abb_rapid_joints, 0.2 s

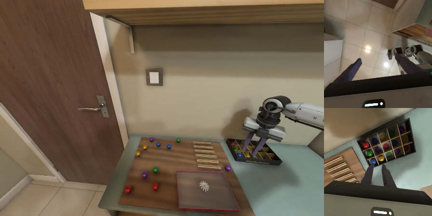R joints 77 96 -82 97 -89 84 -121, 336 -566 79, 0 0 -100, -85 -53 0, 30. L joints 123 97 -99 131 -77 110 -143, 271 400 196, 0 0 -100, 0 -100 0, 128. Torso joints 335. Base. Head -21 30. Camera 154 -33 530, 81 -31 -50, -36 -93 0
T_ROB_R: MoveAbsJ [77.1,96.3,-82.5,97.3,-89.3,84.5,-121.0], vmax, fine, tool0;
T_ROB_R: g_MoveTo 29.5;
T_ROB_L: MoveAbsJ [122.8,97.4,-98.8,131.4,-76.9,110.3,-143.3], vmax, fine, tool0;
T_ROB_L: g_MoveTo 128.0;
Set_torso [335.3];
Set_base [0.0,0.0,0.0];
Set_head [-21.0,29.9];

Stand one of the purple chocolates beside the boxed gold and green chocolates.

T_ROB_R: MoveAbsJ [76.5,96.7,-81.2,106.2,-89.7,85.2,-112.4], vmax, fine, tool0;
Set_head [-20.9,30.0];
